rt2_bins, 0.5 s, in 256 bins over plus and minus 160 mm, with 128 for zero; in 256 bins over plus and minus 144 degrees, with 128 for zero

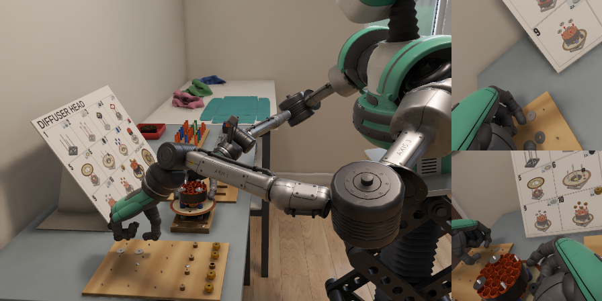R 526 91 878, 2 86 -50, 100 -2 2, 46, tips 18 5 125, 15 89 126, 6 44 74, -10 40 66, -21 39 59. L 619 260 855, 0 -1 -100, -100 3 0, 13, tips 18 -27 107, 17 -67 108, 6 -43 74, -10 -40 66, -21 -39 60. Base. Camera 375 927 1296, 8 -94 -34, -100 -8 -2

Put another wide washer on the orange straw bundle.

0 128 128 128 128 128 128 129 127 127 127 128 128 128 128 128 128 128 128 128 128 128 128 128 127 121 128 128 128 221 128 128 128 128 128 128 128 128 128 128 128 128 128 128 128 128 128 128
